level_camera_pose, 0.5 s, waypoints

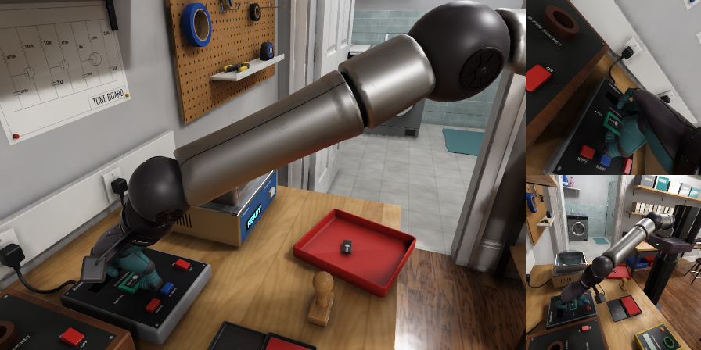R -219 400 410, 6 99 15, -92 0 39, 29, tips 16 18 107, 16 80 107, 7 43 71, -10 41 62, -21 39 56. Camera 438, -1 45 89, 100 2 0
R445600353506599515408500539029t500500500i500500500m500500500r500500500l500500500

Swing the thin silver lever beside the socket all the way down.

R446594353505599512408500538027t500500499i501497500m500500503r500499503l500500503
